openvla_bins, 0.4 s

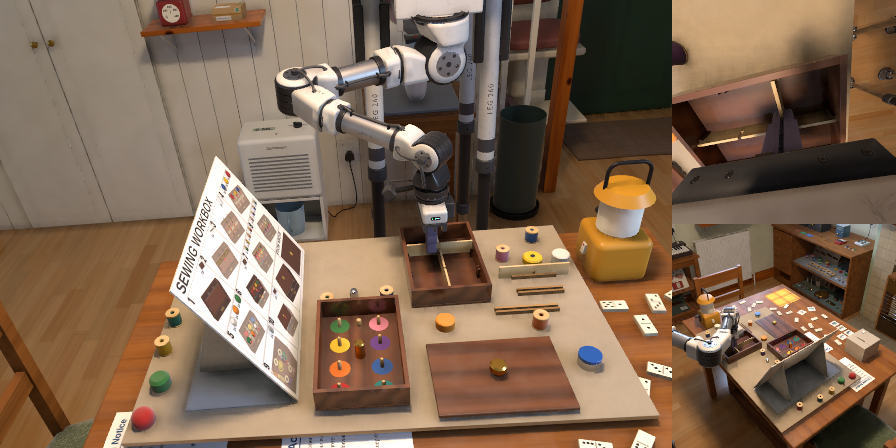R 203 46 1198, 9 83 56, -1 -56 83, 3. Base. Camera 789, -9 -82 -56

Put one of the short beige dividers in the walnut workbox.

129 135 133 128 128 128 0 128 128 128
